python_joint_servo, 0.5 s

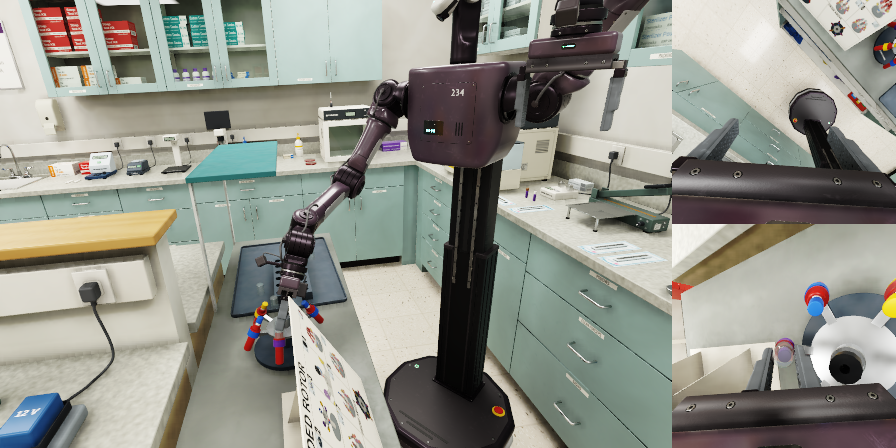R joints 29 13 -28 61 -25 -43 94, 670 -130 126, 54 17 -82, -54 -69 -49, 25. L joints -7 144 20 100 -84 54 117, 421 354 608, 0 0 -100, 0 -100 0, 110. Torso joints 941. Base. Camera 1098 518 684, -66 -66 -36, -70 72 -5
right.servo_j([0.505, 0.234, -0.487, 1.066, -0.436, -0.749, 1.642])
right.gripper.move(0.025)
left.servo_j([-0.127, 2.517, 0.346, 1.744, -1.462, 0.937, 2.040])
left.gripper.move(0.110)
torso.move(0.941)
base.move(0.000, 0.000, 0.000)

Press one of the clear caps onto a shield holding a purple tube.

right.servo_j([0.498, 0.234, -0.488, 1.076, -0.435, -0.754, 1.643])
right.gripper.move(0.037)
left.servo_j([-0.124, 2.516, 0.345, 1.747, -1.463, 0.937, 2.040])
